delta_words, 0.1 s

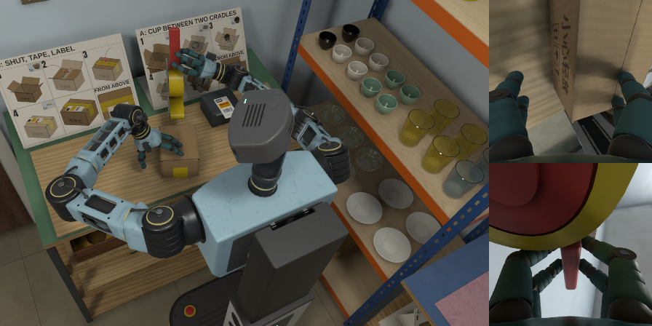R -107 988 1130, -94 -33 -3, 15 -35 -93, 15, tips 19 -15 130, 19 16 131, -19 16 130, -19 -15 131. L -134 1188 878, 39 92 8, 90 -40 17, 112, tips 19 66 131, 19 -66 131, -19 -66 131, -19 66 131. Base. Camera 1278, 10 80 59, 99 -12 0

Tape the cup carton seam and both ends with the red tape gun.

R left 2 down 36 tipnear 1 close 15t500526486i500459470m500461473r500541471 L left 2 down 5 near 1 tipnear 1 tipleft 1 close 11t500493502i500500500m500499500r500490503 B500500500
